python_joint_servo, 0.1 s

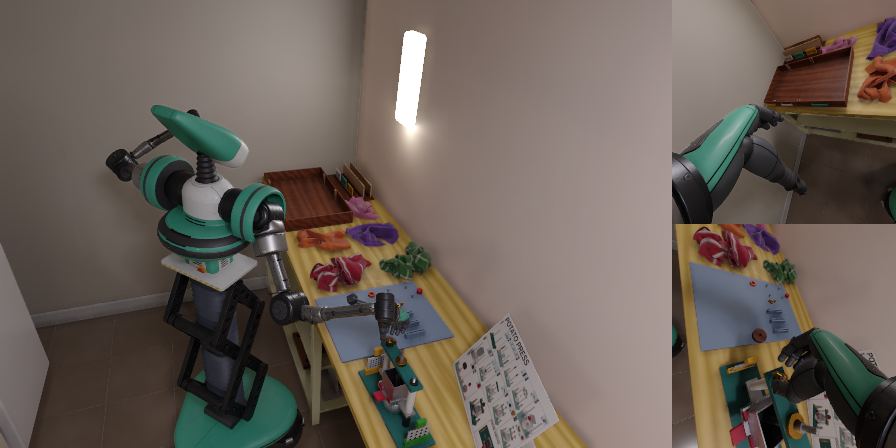R joints -27 31 100 87 67 -113 -72, 10 -673 1049, 0 -1 -100, 100 8 0, 28, tips 15 25 124, 21 69 125, 4 69 125, -12 69 122, -28 71 109. L joints 30 81 -1 129 78 -89 38, 394 313 1250, 0 0 -100, -100 0 0, 96, tips 15 12 123, 21 -106 124, 4 -106 125, -13 -107 122, -28 -104 102. Torso joints 389. Base. Camera -960 -1010 2044, 75 41 -52, 50 -86 4
right.servo_j([-0.477, 0.535, 1.745, 1.526, 1.168, -1.971, -1.258])
right.gripper.move(0.028)
right.move_thumb(0.015, 0.025, 0.124)
right.move_index(0.021, 0.069, 0.125)
right.move_middle(0.004, 0.069, 0.125)
right.move_ring(-0.012, 0.069, 0.122)
right.move_little(-0.028, 0.071, 0.109)
left.servo_j([0.531, 1.409, -0.011, 2.246, 1.358, -1.559, 0.668])
left.gripper.move(0.096)
left.move_thumb(0.015, 0.012, 0.123)
left.move_index(0.021, -0.106, 0.124)
left.move_middle(0.004, -0.106, 0.125)
left.move_ring(-0.013, -0.107, 0.122)
left.move_little(-0.028, -0.104, 0.102)
torso.move(0.389)
base.move(0.000, 0.000, 0.000)

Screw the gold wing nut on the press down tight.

right.servo_j([-0.506, 0.519, 1.722, 1.516, 1.196, -1.930, -1.266])
right.gripper.move(0.029)
right.move_index(0.021, 0.068, 0.125)
right.move_little(-0.028, 0.070, 0.109)
left.servo_j([0.543, 1.407, -0.021, 2.244, 1.358, -1.562, 0.668])
